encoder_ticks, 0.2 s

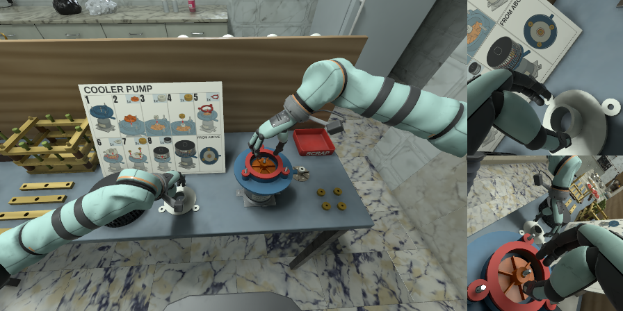R joints 78 60 -59 102 -89 79 116, 464 -103 194, -2 1 -100, -10 99 1, 31, tips 13 16 105, 20 60 105, 6 61 105. L joints 38 49 -44 127 57 -100 88, 443 150 47, 0 0 -100, -99 17 0, 51, tips 13 -8 105, 20 -71 105, 5 -71 105. Torso joints 230. Base. Head -2 41. Camera 151 -4 551, 65 -3 -76, -4 -100 1
2935,2733,1379,3211,1036,2944,3367,31,13,16,105,20,60,105,6,61,105,2477,2606,1551,3497,2695,910,3049,51,13,-8,105,20,-71,105,5,-71,105,230,0,0,2048,2021,2515

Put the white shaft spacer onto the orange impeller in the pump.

2973,2770,1397,3172,1074,3015,3304,26,13,21,104,20,58,105,6,59,105,2478,2605,1550,3496,2695,909,3049,51,12,-7,105,20,-71,105,5,-71,105,230,0,0,2048,2022,2515
